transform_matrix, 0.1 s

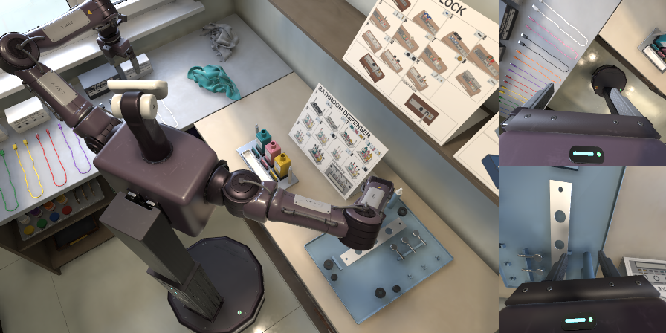R 357 -560 889, 5 -3 -100, 36 93 -1, 58. L 398 442 1272, 0 0 -100, 0 -100 0, 110. Base. Camera -271 -475 2190, 44 28 -86, 44 -89 -6
right matrix: -0.933 0.356 0.051 0.357 0.355 0.934 -0.032 -0.560 -0.058 -0.012 -0.998 0.889; gripper: 0.058
left matrix: 1.000 0.001 -0.002 0.398 0.001 -1.000 -0.001 0.442 -0.002 0.001 -1.000 1.272; gripper: 0.110
base: 0.000 0.000 0.000

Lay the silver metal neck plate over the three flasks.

right matrix: -0.860 0.506 0.063 0.341 0.504 0.863 -0.036 -0.610 -0.073 0.001 -0.997 0.876
